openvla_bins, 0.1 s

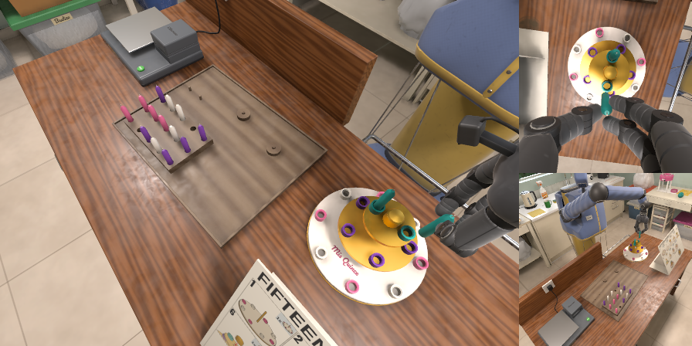R 267 67 356, 2 48 88, 70 -64 33, 3, tips 0 -15 177, 15 14 179, -15 7 176. Camera 594, 0 -50 -86

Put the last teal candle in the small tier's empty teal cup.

128 129 128 128 128 128 0 128 128 128 128 128 128 128 128 128
